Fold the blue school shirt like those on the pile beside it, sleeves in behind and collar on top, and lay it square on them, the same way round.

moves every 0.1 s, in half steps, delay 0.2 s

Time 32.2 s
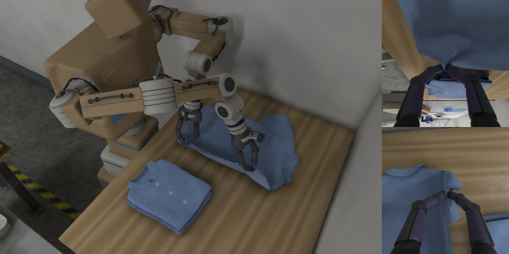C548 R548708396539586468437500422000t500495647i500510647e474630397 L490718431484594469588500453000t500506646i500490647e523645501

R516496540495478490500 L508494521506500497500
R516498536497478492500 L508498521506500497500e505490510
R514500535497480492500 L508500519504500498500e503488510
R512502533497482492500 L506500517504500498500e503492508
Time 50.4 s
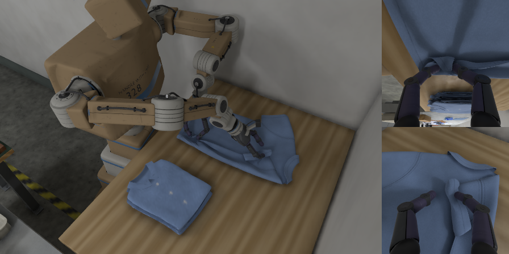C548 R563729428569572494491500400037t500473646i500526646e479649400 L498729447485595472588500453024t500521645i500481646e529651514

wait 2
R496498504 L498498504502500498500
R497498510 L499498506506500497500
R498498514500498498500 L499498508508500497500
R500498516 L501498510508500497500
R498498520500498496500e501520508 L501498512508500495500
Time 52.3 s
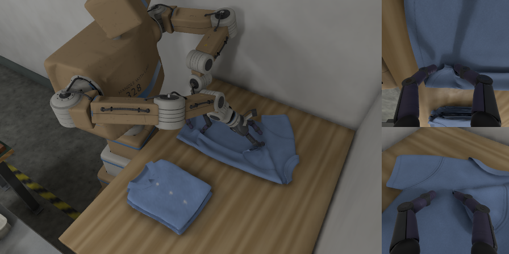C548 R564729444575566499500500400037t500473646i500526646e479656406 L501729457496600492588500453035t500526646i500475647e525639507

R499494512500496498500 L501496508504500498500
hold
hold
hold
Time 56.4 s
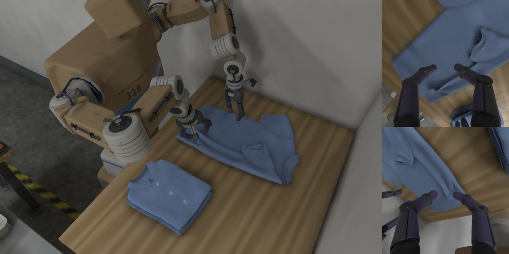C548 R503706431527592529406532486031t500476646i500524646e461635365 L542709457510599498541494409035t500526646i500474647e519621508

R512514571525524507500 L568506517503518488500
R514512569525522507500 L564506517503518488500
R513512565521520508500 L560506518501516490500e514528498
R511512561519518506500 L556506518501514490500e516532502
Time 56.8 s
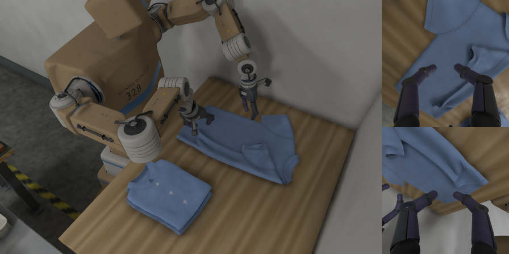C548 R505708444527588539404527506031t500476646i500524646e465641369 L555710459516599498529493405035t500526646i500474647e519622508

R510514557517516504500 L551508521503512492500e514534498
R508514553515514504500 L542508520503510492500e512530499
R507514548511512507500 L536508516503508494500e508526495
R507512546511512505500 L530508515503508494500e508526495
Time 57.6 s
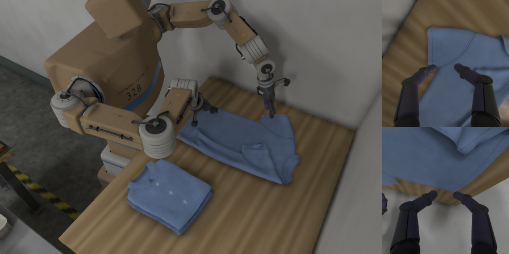C548 R511715468529581551406513532031t500476646i500524646e474652381 L575715466525597498512495401035t500526646i500474647e524632509

R506516538508508503500 L519514512502504498500
R506516536506508503500 L517516512502504496500e503532492
R506516536506508503500 L518518514502504496500
R507514531506506503500 L513516513502504498500
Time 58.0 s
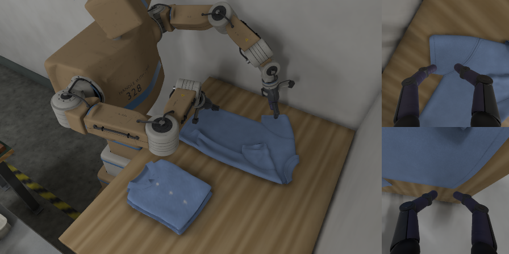C548 R513719476529579555408507539031t500476646i500524646e476658387 L580718468526596499509497400035t500526646i500474647e525636508

R507514529506506501500 L511514511
R505514528504504502500 L509514509502502498500
R505514526504504502500 L507514509
R507512523 L507512507502502498500
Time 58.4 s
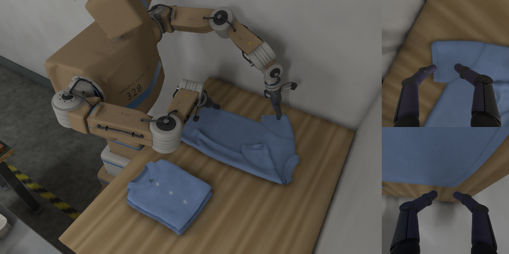C548 R515723483530577557410503543031t500476646i500524646e477662392 L584722471528596500506498400035t500526646i500474647e526641507

R504512522502504500500 L505514508
R504510520502504500500 L503512508502500498500
R504510518 L501510508e497524494
R504508516502502500500 L501508506e499524492
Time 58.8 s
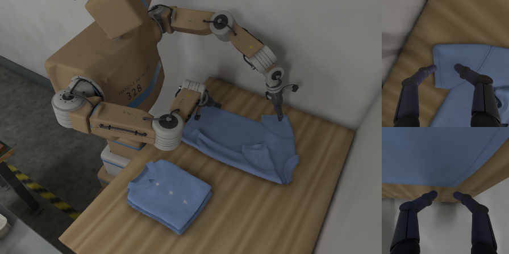C548 R516726489530576557411501546031t500476646i500524646e478666398 L587726472529596501505499400035t500526646i500474647e526644507

Le499520492
R498498502
hold
hold
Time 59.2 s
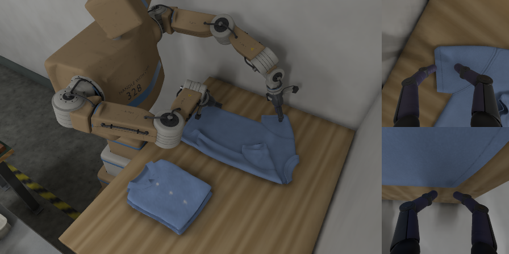C548 R517728492531576558412500547031t500476646i500524646e478667400 L588728473529596501505500400035t500526646i500474647e526647506

L494498503
hold
R498502498 L494500501
R498506496 L494504499
R498510496 L494510497
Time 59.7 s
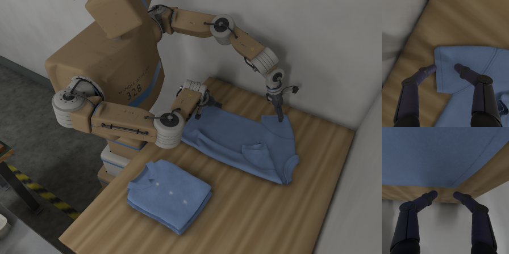C548 R517728492531576558412501547031t500476646i500524646e478667400 L588728473529596501505500400035t500526646i500474647e526647506

R498514496 L494512497
R498514498 L494510497
R498510498 L494510499
R498504498
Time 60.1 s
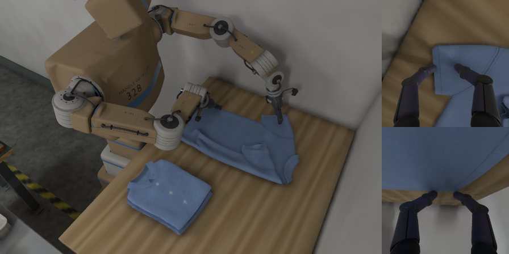C548 R518731491531576558412500547031t500476646i500524646e477669400 L587731472529596501505500400035t500526646i500474647e525649505

hold
hold
R500500498t500505500i500495500 L494502499t500495500i500505500
R502500498 L496502496
R502500498t500506500 L495502494
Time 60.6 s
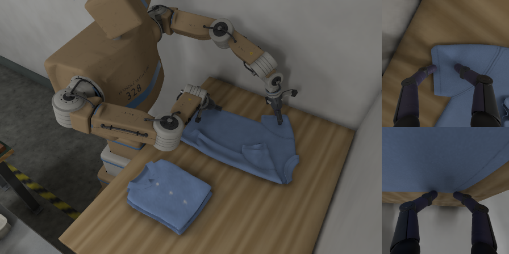C548 R518732491531575558412501547031t500476646i500524646e477670400 L587732472529596501505500400035t500526646i500474646e525650505

R500500498t500506499i500495500 L495500494t500495500i500504500
R500500498t500506499i500495500 L494500497i500504500
R502500498t500506500 L494500497t500496500i500504500
R502500498t500505500i500495500 L494500497t500496500i500504500
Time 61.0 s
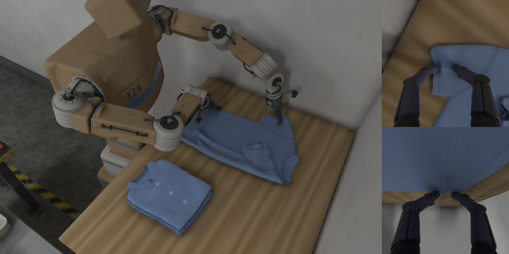C548 R518732491531575558412501547021t500481646i500519646e477670400 L588732471529596501505500400025t500520646i500479646e524651502

R502500498t500505500i500495500 L495500494t500496500
R502500498t500505500i500495500 L496500496t500496501i500503501
R502500498t500505500i500495500 L494500497t500496501i500498501
R502500498t500506500i500494500 L494500497t500496500
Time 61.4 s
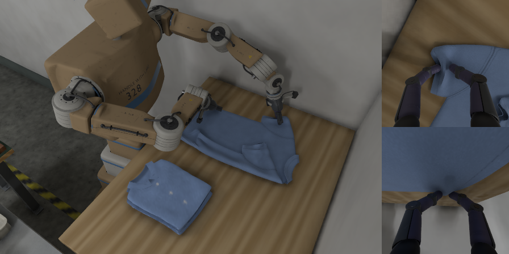C548 R519732490531575558412501547010t500487646i500514647e477669399 L588732469529596501505500400014t500514646i500483646e523652500

R502502498t500507499i500493499 L494502497t500495500i500498500
Rt500507497i500489496 Lt500495500
Rt500517491i500474487 Lt500495500
Rt500525485i500462477 Lt500495500
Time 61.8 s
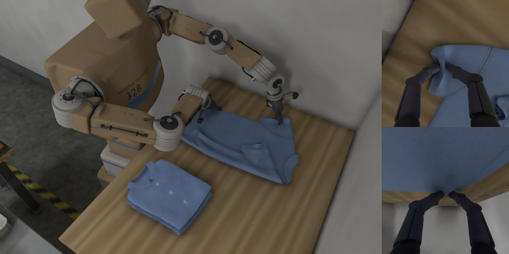C548 R520732490531575558412500547008t500490647i500514648e477669399 L588732468529596501505500400011t500509646i500482646e522653498

Rt500526484i500461475 Lt500495500
Rt500522488i500467480 Lt500497498i500506498
Rt500524486i500464477 Lt500488493i500521492
Lt500480487i500533483
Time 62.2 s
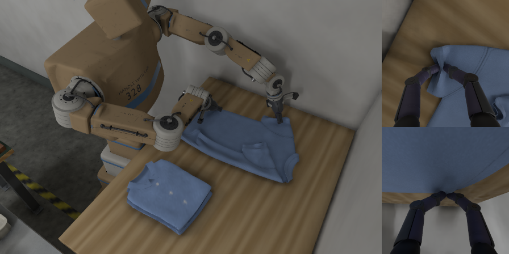C548 R520732490531575558412500547000t500494645i500510646e477669399 L588732468529596501505500400005t500503646i500481646e521654498

Lt500479486i500534481
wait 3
R498494498 L492494501500502498500
R496490496 L490488497500504496500
R495486494 L489484495502504496500
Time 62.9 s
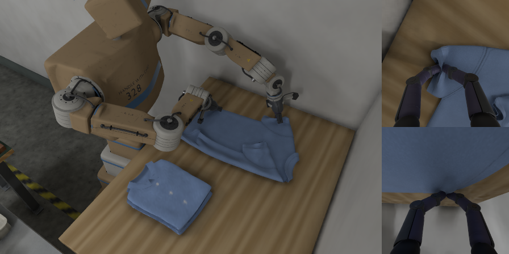C548 R520732489531576558412500547000t500494645i500510646e477669399 L587732468530595501505500400000t500501644i500485645e522653499

R493486495t500519490i500471484 L487484495502504496500
R495486494t500513494i500479490 L487482491499506494500
R495486494t500511495i500482492 L487482493499506494500
R495484494 L489484493500504496500
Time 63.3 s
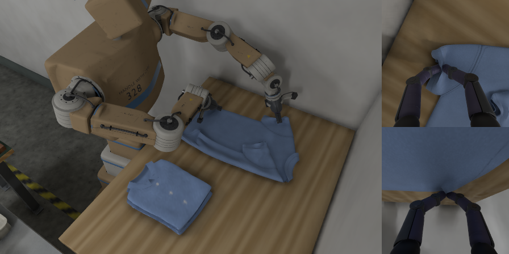C548 R519730488531576558412501547000t500494645i500510646e477668398 L586729466533595501502500400000t500501644i500485645e523650500

R493486495 L489484493500504496500
R496490496
L494494501
hold
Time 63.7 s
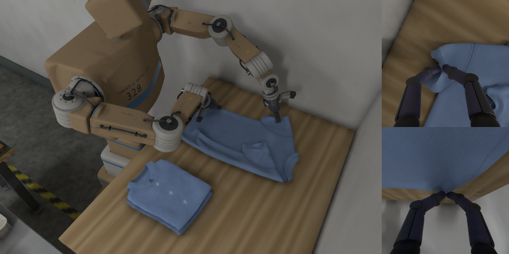C548 R519727487531576558412501547000t500494646i500510647e477667397 L585727465536593499498500400000t500501644i500485645e525645504

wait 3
L494496503
L492496503
hold
hold
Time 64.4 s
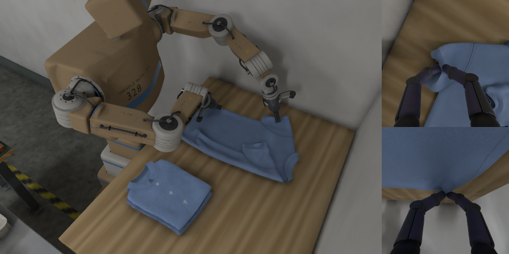C548 R519727487531576558412501547000t500494646i500510647e477667397 L585726465536593499498500400000t500501644i500485645e525645504

hold
R496494498 L494492499500502498500
R495492494 L491486493500504498500
R495488492502500500500 L489482489500506496500
R495488492 L487482487500506496500
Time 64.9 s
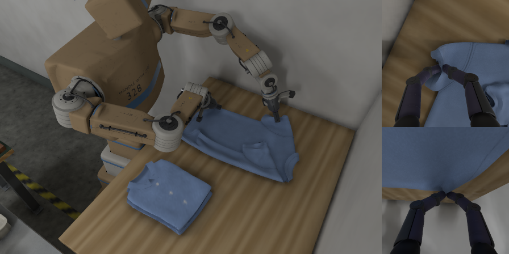C548 R519727487531576558412501547000t500494646i500510647e477666396 L584725464537593499497500400000t500501644i500485645e525644505

R493488493 L489480487500508496500
R493486491 L486478483500508496500
R493486489 L484476482499510494500
R493484489 L484474480499510494500
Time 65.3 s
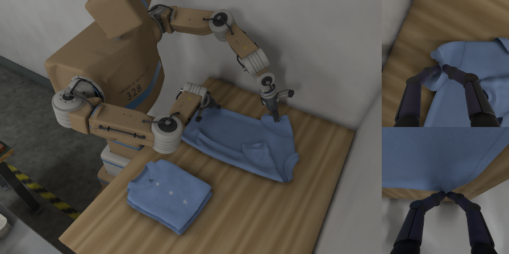C548 R518725486531575558412500547000t500494646i500510647e477665394 L583722461539592496492500400000t500501644i500485645e525641506

R491484487502500500500 L483474478499510494500
R490486485 L481474474499512494500
R490488483 L479470470499516494500
R490488483502498498500 L479472470499518492500
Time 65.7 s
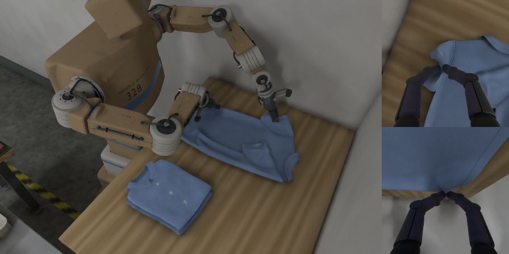C548 R517722483531575559412500547000t500494646i500510647e476665392 L580718457542590493485500401000t500501644i500485645e524638506

R490490481 L479474470497520490500
R488492481502500500500 L478480468497520490500
R488496481 L476488468497522490500
R488500481 L478498468495524490500
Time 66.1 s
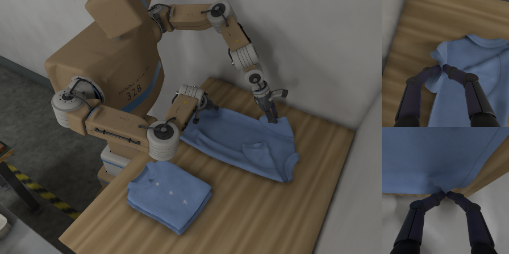C548 R515721479531574560411500546000t500494646i500510647e475664387 L576712450546587486472500404000t500501644i500485645e523634506

R490504481 L481508472495524492500
R490508483 L481518474495524492500
R488510485 L481526476495524492500
R488510485 L483528476495522492500
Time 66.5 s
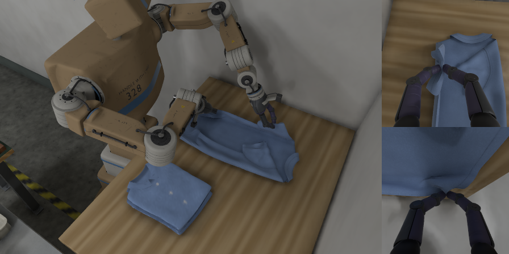C548 R513722475532573560412500547000t500494646i500510647e473665382 L572714442549584475454500411000t500501644i500485645e524634508

R490512485 L483530478495522492500
R490512485 L483528478495522492500
R491510487 L486526479493522493500
R491508487 L485520477493520495500
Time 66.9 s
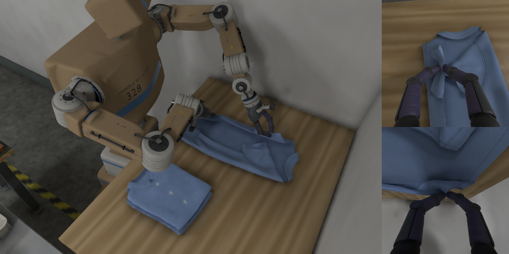C548 R511724472531573560412500547000t500494646i500510647e472667379 L569720437549580466442500418000t500501644i500485645e526637509

R491508489 L486518479495520494500
R493506489 L486514481495518494500
R493504491e495498489 L488512483495516494500
R493504493 L488510483496514496500i500533482
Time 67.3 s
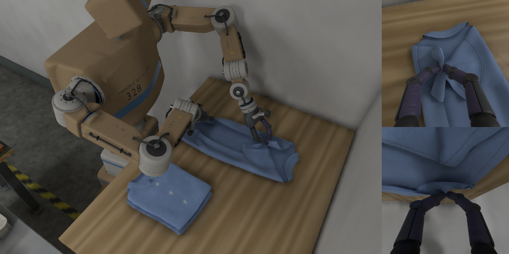C548 R510727469531573560412500547000t500494646i500510647e469669376 L567725432546577455430500428000t500501644i500485645e527642511

R493504493 L489508487496512498500
R495504494 L491506489496510498500
R496500496 L495502494498506498500
hold
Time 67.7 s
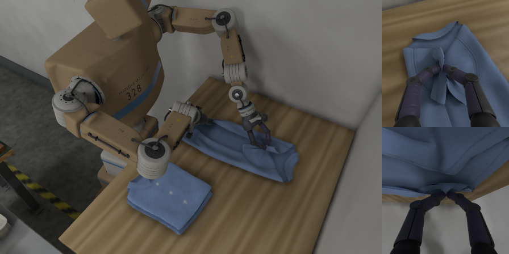C548 R509728468531574560412500547000t500494646i500510647e469669375 L565727429543575450425500434000t500501644i500485645e528643511

hold
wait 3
L500498500
hold
hold
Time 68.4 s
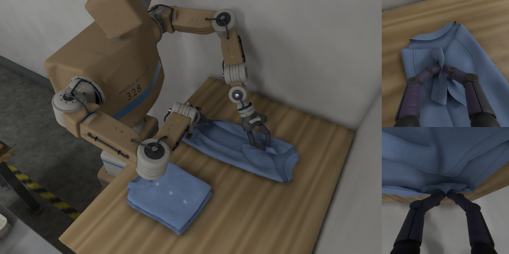C548 R509728467531574560412500547000t500494646i500510647e468669374 L565727428543574449424500435000t500501644i500485645e528644511

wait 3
R498498500 L496498496
R498500498 L491498493
R496500496498500500500 L489498489
R496500496 L491498489
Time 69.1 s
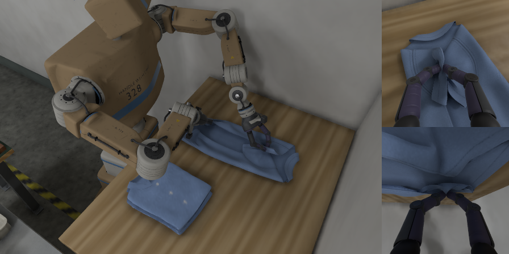C548 R509728467531574560412500547000t500494646i500510647e468669374 L564728428543574449424500435000t500501644i500485645e527645510

R496498498498500500500
hold
hold
hold
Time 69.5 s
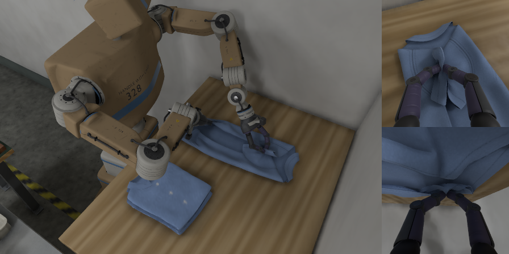C548 R508728467531574559412500547000t500494646i500510647e468669374 L564728426543574449424500435000t500501644i500485645e527645509

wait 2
R498498498t500508496i500485493 L494496497t500483489i500530485
R496498496t500497499i500497497 L491496495t500500497i500514494
R496498496498500500500t500485500i500511499 L491498493500502498500t500520501i500494500
R496498496t500481501i500516501 L491498493t500523502i500486502
R496498496t500484501i500517502 L491498493t500524502i500482503
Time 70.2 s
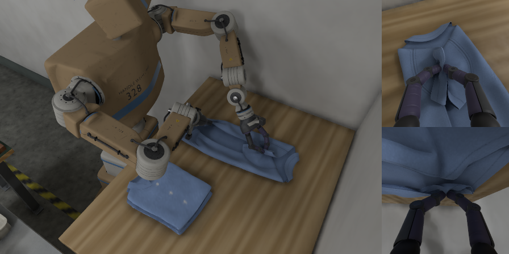C548 R508728466531574559412500547000t500493645i500509646e468669374 L563728425543574449424500435000t500503644i500486645e527645508

R494500497t500493500i500509501 L491496493t500512501i500490502
R494500497498500502500 L491498495t500504500
R496498496 L493498495
R496496496 L493496495t500499500
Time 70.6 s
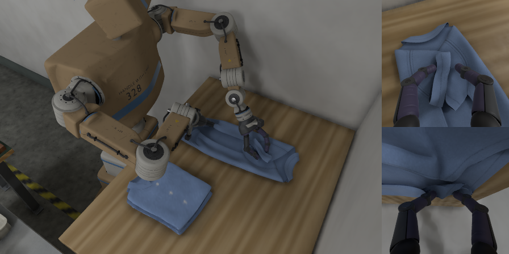C548 R508729465531575559412500547035t500474646i500525647e468669373 L561728424543574448423500436040t500529646i500472647e526645507

R496498496 L491496495498502498500
R496498496498500500500 L491496495
R496498496 L491498495
R496498498 L491498493
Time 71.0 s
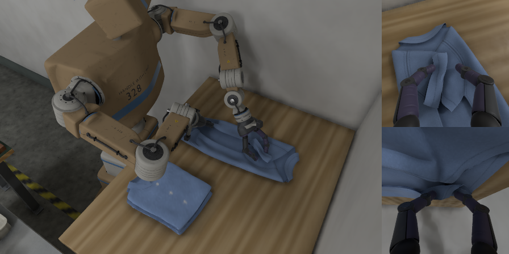C548 R507729464530576558412500547036t500474646i500526647e468668373 L560728422543573447423500437040t500529646i500472647e526646506

R496498496498500500500 L489498495
R496498496 L491498495
R496498496 L491498495
R494498497498500502500 L489498495498502498500
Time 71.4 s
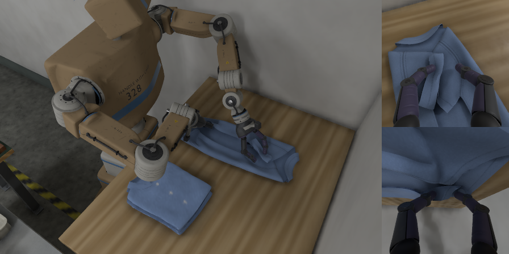C548 R506729463530577557412500547036t500474646i500526647e468668372 L558728421543573447422500437040t500528646i500472647e525646504

R494498497 L489498495
R494498497498500500500 L487498493
R493498495496500500500 L483498490498502500500
R491496493 L481498488498502498500
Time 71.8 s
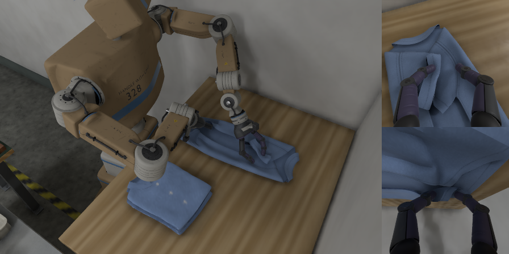C548 R505729462529577556412500547036t500474646i500526647e468667372 L557728419543572446422500438040t500528646i500472647e525646504

R491496493496500502500 L481498488498502498500
R491496491496500502500 L479498488498502498500
R491496491496500502500 L477498488498504498500
R491494491496500502500 L476496486
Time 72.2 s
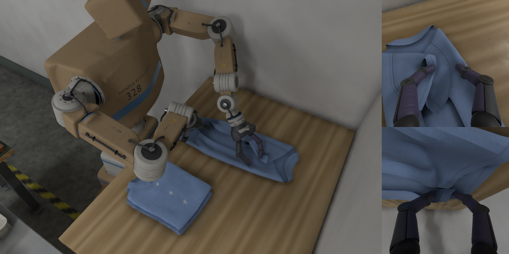C548 R504729460529579554412500547036t500474646i500526647e467666371 L553728416543571445421500439040t500528646i500472647e523647502

R491494491494500503500 L478494486498504498500
R491492491 L480494486498504498500
R491492493496500502500 L483494488500504498500
R491492493496500502500 L482494486500504500500
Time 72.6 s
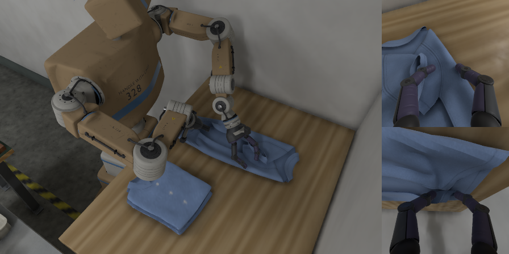C548 R502728458527581552412500547036t500474646i500526647e467664371 L549728413542570443419500441040t500528646i500472647e522647500

R493494495 L483492488498504500500
R495494494498500500500 L487494491498504500500
R496494496 L489494495
R496496498498500500500
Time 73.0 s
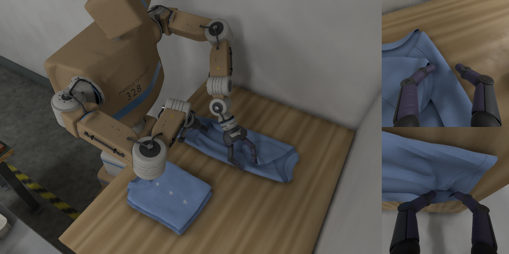C548 R501727457527582550412500547036t500474646i500526647e467662370 L546727410541570441418500443040t500528646i500472647e521647498

R498498500 L496496500
hold
hold
hold
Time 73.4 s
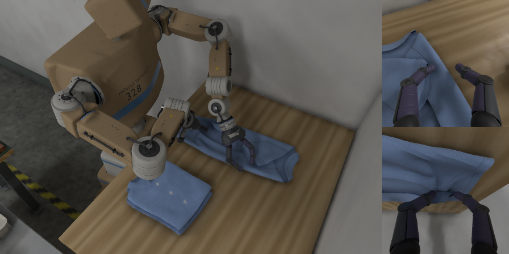C548 R501727456526583550412500547036t500474646i500526647e467662370 L545727409540570441417500444040t500528646i500472647e521647498

hold
hold
R498498502
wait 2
R498494502t500495500i500505500 L498492504500498502500t500503500i500497500
R498490500 L497486508500496504500
R496486500498500500500 L497482512499492508500
R496486500 L495482513499490510500
R496484500 L496480515501490510500
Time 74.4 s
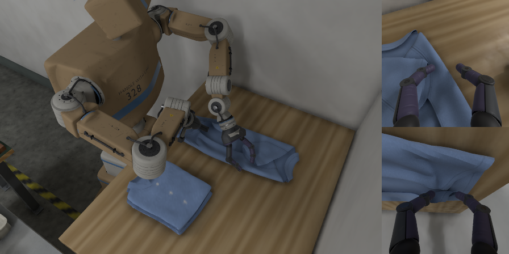C548 R501726456526583550412500547043t500470646i500529647e467661370 L545726410540570441418499443044t500531646i500470647e521646498

R496484498 L496480515501490510500
R496482498498500502500 L494478517499488512500
R496484498 L494478517499486512500
R496482498 L494476519501486512500
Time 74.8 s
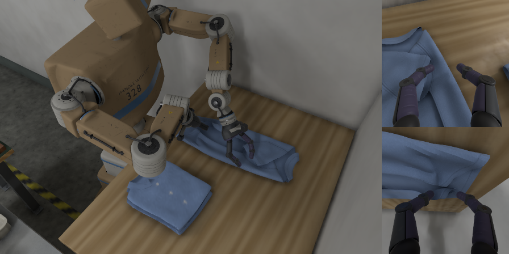C548 R500723455526583549412500547046t500469646i500531647e468658370 L544722413539574444424492436046t500531646i500469647e522643501

R494482499 L492478519502486514500
R494484497498500500500 L492478521502484514500
R494486497 L492476523502482514500
R494486497498500500500 L491476525502480516500
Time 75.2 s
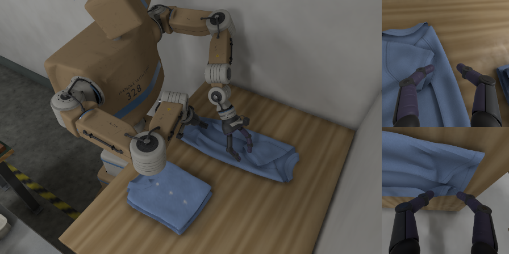C548 R500721455526584548412500547046t500469646i500531647e468656370 L543719416537577448430486430046t500531646i500469647e523640502

R492486497498500502500 L489480525502480516500
R490488497 L487482528502480516500
R489490495496500500500 L487482528502480516500
R489492495496500500500 L487484530502478516500
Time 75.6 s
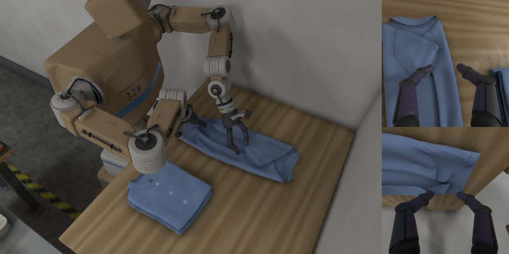C548 R498718454525584547412500547046t500469646i500531647e467654369 L541715421536581453443479421046t500531646i500469647e523637504

R487492493496500502500 L485488530502476516500
R485492492 L483490532502474516500
R483492492496498502500 L484490534504474516500
R485492492 L482490538504474516500
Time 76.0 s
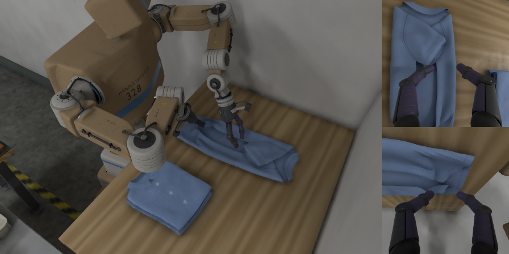C548 R496717452524586545412500547046t500469646i500531647e467651369 L538712428533586460461474412046t500531646i500469647e523634506

R485492492496500502500 L480492540504472516500
R483492492 L478492543504470516500
R483494492496500502500 L478492543506468515500e498488504
R483494494496500502500 L477494545506468515500e495476507
